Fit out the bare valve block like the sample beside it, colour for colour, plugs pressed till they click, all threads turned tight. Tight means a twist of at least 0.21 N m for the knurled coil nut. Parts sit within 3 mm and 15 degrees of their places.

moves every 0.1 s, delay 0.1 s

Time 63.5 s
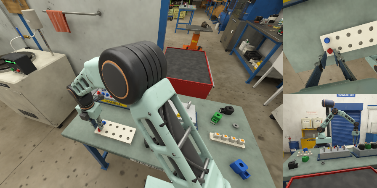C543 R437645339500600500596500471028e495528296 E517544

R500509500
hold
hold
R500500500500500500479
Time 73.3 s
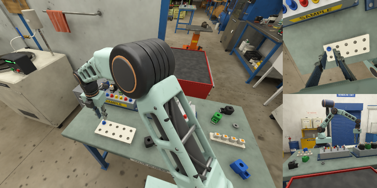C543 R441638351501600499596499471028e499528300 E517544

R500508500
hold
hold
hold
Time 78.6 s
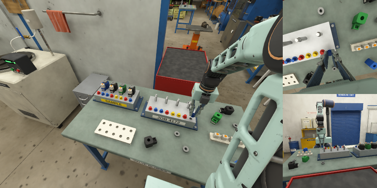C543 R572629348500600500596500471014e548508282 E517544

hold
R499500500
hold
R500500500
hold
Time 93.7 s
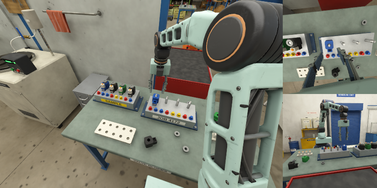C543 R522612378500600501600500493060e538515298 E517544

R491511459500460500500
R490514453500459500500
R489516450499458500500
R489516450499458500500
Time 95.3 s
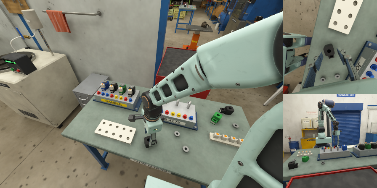C543 R509641320499600500472500596060e538504271 E517544

hold
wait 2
R499503498500498500500
R499506496500497500500
R499510498
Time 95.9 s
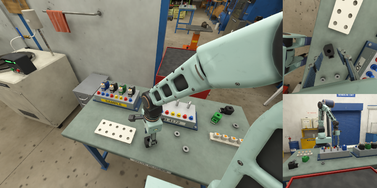C543 R509641320499600500471500596060e538504271 E517544

R500512499
R500511500
R500508500500500499471
R500504500
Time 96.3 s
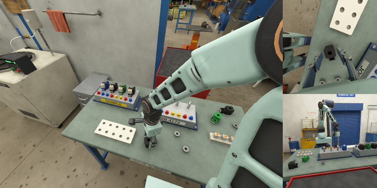C543 R509646319499600500469500595060e538505276 E517544

hold
hold
hold
hold
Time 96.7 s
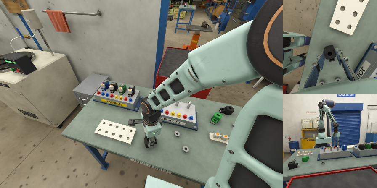C543 R509647319500600500469500595042e537506277 E517544

R500499500
R500493500
R500484500500501501500
R500470501500505501500
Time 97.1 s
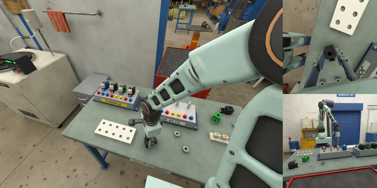C543 R509646319500600500469500595041e538505276 E517544

R501458503500512500500
R505452510500521500500
R509454519500529500500
R515461530499535500500
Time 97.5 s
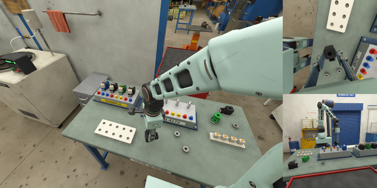C543 R510629321500600501487499599041e536502261 E517544

R519470537499537499500
R523478543499538499500
R524483545500539499500
R524485545501538500500
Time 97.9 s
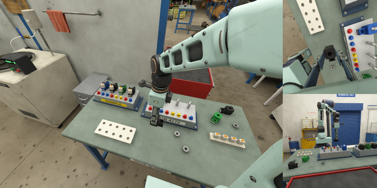C543 R516616334500600499534500594041e538502264 E517544

R524485545501538499500
R524484545500538499500
R523485545500538499500
R522486543501539499500
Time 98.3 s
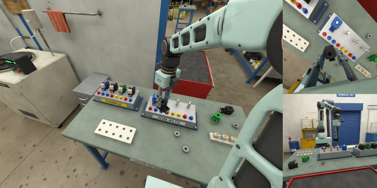C543 R528608356500600499584501554041e543506277 E517544

R520488539501538499500
R517493534501537499500
R514501528501533500500
R510512520501526500500
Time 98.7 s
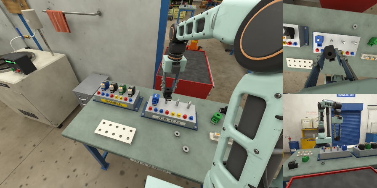C543 R536604372500600499600500506041e545511290 E517544

R506520512501517500500
R502519506501508499500
R500512501500503499500
R500505499
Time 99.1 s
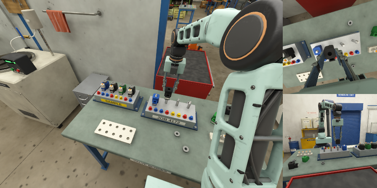C543 R540610380500600500596500471041e545515296 E517544

hold
hold
hold
hold
R500503499
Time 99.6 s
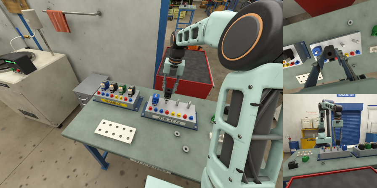C543 R540612379500600499596500471041e545515297 E517544

R499507498
R499510498
R500511499
R501511500
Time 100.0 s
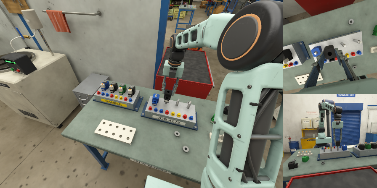C543 R540615379500600500596500471041e545515297 E517544

R500511500
R500512500
R500512500
R500511500
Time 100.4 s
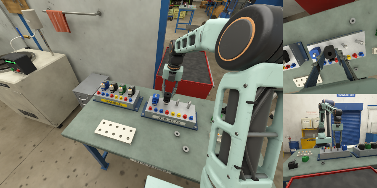C543 R540621379500600499596500471041e545517299 E517544

R500511500
R500511500
R500511500
R500510500
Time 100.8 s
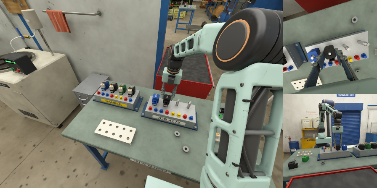C543 R540626379500600500596500471041e545518301 E517544

R500508500
R500504501
hold
hold
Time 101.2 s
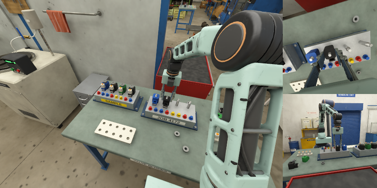C543 R540628379500600500596500471041e546519302 E517544

R500500501
hold
hold
hold
R500500500
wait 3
R500500500500500500510
hold
hold
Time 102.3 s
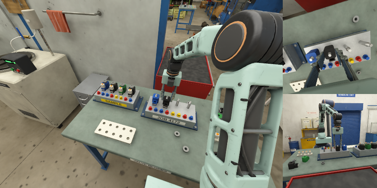C543 R540628379500600500596500471047e546519302 E517544

hold
R500499500
R500494501
R500487501
R500477500
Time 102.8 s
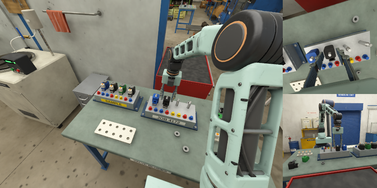C543 R540627379500600500596500471052e545518301 E517544

R502469499500500500508
R508469498500501500500
R515477496500502500500
R524487495500504500500
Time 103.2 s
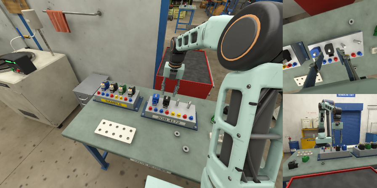C543 R542616379500600500595500470058e545515297 E517544

R532496493500506500500
R542503490499507501500
R549505489500508500500
R550506488500508500500
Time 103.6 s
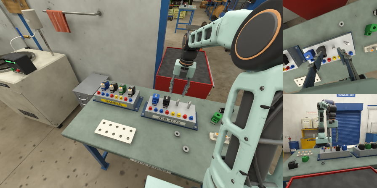C543 R555613375500600500593500463060e549514294 E517544

R551505488500508500500
R550505489500507500500
R552506488500507499500
R550505488500508499500
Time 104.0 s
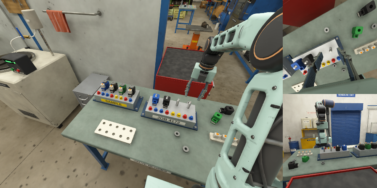C543 R577615370499600500588501452060e556514292 E517544

R551505488500508499500
R550506489500507500500
R549508489500508500500
R547514489500508499500
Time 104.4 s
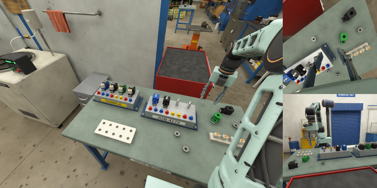C543 R599618365499600500582501442060e563516292 E517544

R540521490500507499500
R529530493500507500500
R520536496500507500500
R511535498500505499500
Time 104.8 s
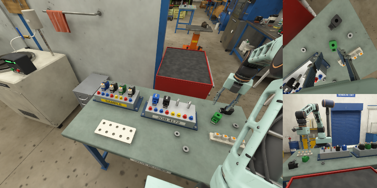C543 R617627361499600500574501433060e571521295 E517544

R504529499500503499500
R500520499
R500512500
hold
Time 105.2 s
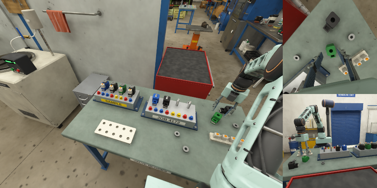C543 R620639360499600500571500429060e575526299 E517544

R500501500
hold
hold
hold
R501502499
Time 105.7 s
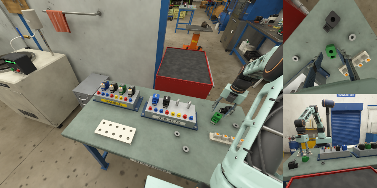C543 R620641360500600500571500429060e575526300 E517544

R502505497
R502510497
R500512498
R500511500
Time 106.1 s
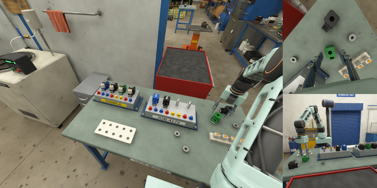C543 R620644359499600500571500429060e576527300 E517544

R500507500
R500503500
hold
R500500500500500500471
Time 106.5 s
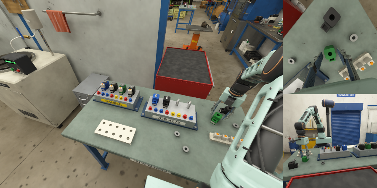C543 R620646359499600500571500429060e577528301 E517544

hold
hold
hold
hold
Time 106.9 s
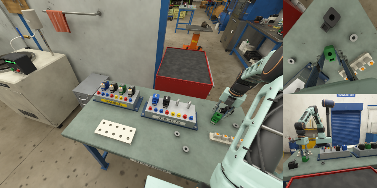C543 R620646359499600500571500429042e577528301 E517544

hold
R500499500
R500493500
R500484500
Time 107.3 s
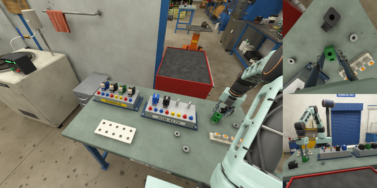C543 R620646359499600500571500429041e577528301 E517544

R500470500500499500500
R499457501500498500500
R496450501500495500500
R490448503500493500500
